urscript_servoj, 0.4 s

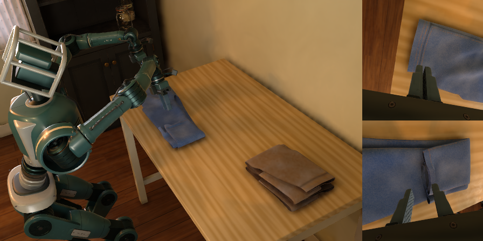R joints 109 -8 -110 56 -76 99 54, 525 4 891, 8 -37 -92, 8 -92 38, 34. L joints 116 51 -111 82 -79 83 28, 551 335 915, 18 0 -98, 0 -100 0, 3. Torso joints 243. Base. Camera 50 -1351 1834, 30 76 -58, 90 -43 -10
servoj([1.9101, -0.1428, -1.9272, 0.9847, -1.3332, 1.7253, 0.9374]) # right
rq_move(176) # right
servoj([2.0225, 0.8970, -1.9308, 1.4337, -1.3804, 1.4499, 0.4958]) # left
rq_move(248) # left
set_torso([0.243])
set_base([0.000, 0.000, 0.0000])

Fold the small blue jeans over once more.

servoj([1.9086, -0.1413, -1.9281, 0.9866, -1.3335, 1.7247, 0.9382]) # right
servoj([2.0241, 0.9038, -1.9311, 1.4384, -1.3822, 1.4515, 0.4940]) # left
rq_move(240) # left
set_base([0.001, -0.001, 0.0000])
